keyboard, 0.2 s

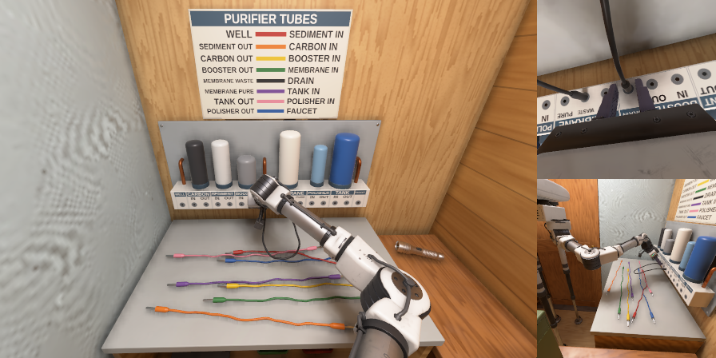R -12 470 676, -1 72 69, -100 0 -2, 30. Base. Head 0 28. Camera 618, 0 47 88, 100 0 0

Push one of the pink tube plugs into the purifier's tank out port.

> r13 s14
